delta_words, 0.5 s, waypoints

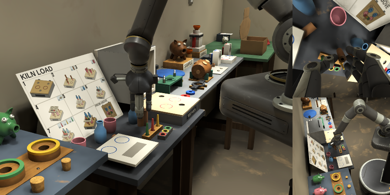R -24 442 1144, 1 96 28, 4 -28 96, 22, tips 0 -22 176, 30 21 178, 0 24 178, -30 21 178. Base. Camera 534, 0 32 95, 100 0 0

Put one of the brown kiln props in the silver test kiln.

R right 54 up 63 away 59 ccw 2 close 15t500503499i500500500m500497499r500500500 B500500500
